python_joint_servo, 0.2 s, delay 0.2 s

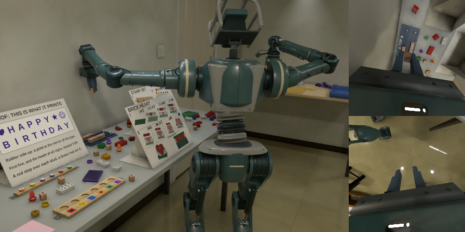R joints 127 71 -98 121 -66 106 -39, 338 -299 343, 1 1 -100, 100 2 1, 31. L joints 118 92 -94 62 -93 107 -61, 312 688 282, 13 -10 -99, -53 -85 1, 19. Torso joints 371. Base. Camera -1485 371 633, 96 -7 -27, -6 -100 2
right.servo_j([2.215, 1.237, -1.708, 2.103, -1.146, 1.854, -0.678])
right.gripper.move(0.031)
left.servo_j([2.053, 1.613, -1.639, 1.086, -1.632, 1.861, -1.071])
left.gripper.move(0.019)
torso.move(0.371)
base.move(0.000, 0.000, 0.000)

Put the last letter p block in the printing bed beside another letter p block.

right.servo_j([2.225, 1.236, -1.719, 2.103, -1.144, 1.852, -0.679])
left.servo_j([2.035, 1.700, -1.949, 1.142, -1.508, 1.557, -1.101])
left.gripper.move(0.010)
